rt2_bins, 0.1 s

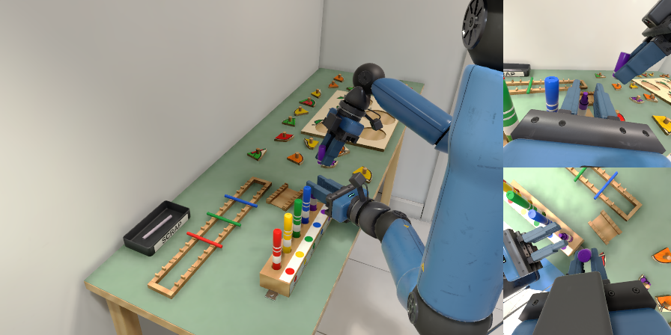R 528 -41 150, 12 45 -88, 96 -27 0, 17. L 487 28 120, 100 -1 -4, -1 -100 0, 28. Base. Camera -61 659 707, 66 -52 -54, -62 -78 -1

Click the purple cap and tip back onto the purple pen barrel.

0 123 136 129 128 128 128 255 128 128 122 128 135 128 179 128 128 128
